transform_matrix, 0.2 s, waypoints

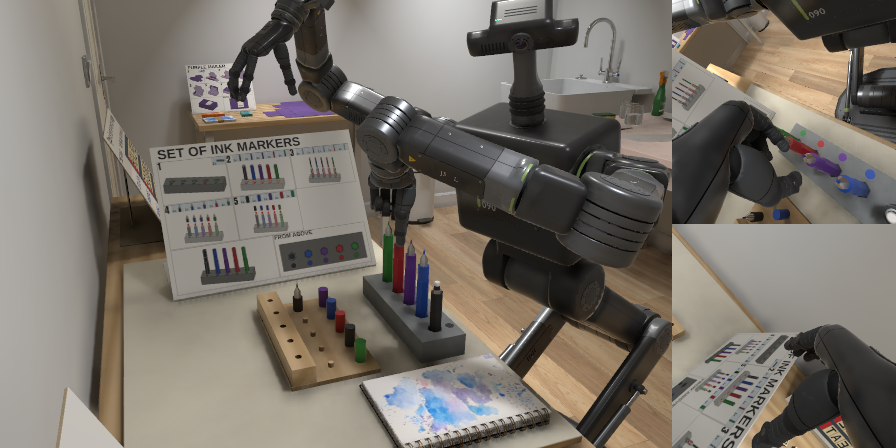R 449 -339 373, 0 0 -100, 100 0 0, 96, tips 15 -12 123, 21 106 124, 4 106 125, -13 107 122, -28 104 102. L 412 25 177, 0 0 -100, 71 70 0, 14, tips 15 -26 124, 16 -68 125, 6 -43 73, -10 -41 65, -22 -39 59. Base. Camera 1026 709 536, -54 -77 -35, -81 58 -2
right matrix: 0.000 1.000 0.002 0.449 1.000 0.000 0.001 -0.339 0.001 0.002 -1.000 0.373; gripper: 0.096; thumb: 0.015 -0.012 0.123; index: 0.021 0.106 0.124; middle: 0.004 0.106 0.125; ring: -0.013 0.107 0.122; little: -0.028 0.104 0.102
left matrix: -0.701 0.714 -0.002 0.412 0.714 0.701 -0.001 0.025 0.001 -0.002 -1.000 0.177; gripper: 0.014; thumb: 0.015 -0.026 0.124; index: 0.016 -0.068 0.125; middle: 0.006 -0.043 0.073; ring: -0.010 -0.041 0.065; little: -0.022 -0.039 0.059
base: 0.000 0.000 0.000

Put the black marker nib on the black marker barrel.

right matrix: 0.000 1.000 0.002 0.449 1.000 0.000 0.000 -0.339 0.000 0.002 -1.000 0.372
left matrix: -0.809 0.588 0.006 0.437 0.588 0.809 0.000 0.000 -0.005 0.003 -1.000 0.174; index: 0.015 -0.067 0.125; middle: 0.007 -0.043 0.074; ring: -0.010 -0.041 0.066; little: -0.021 -0.039 0.059
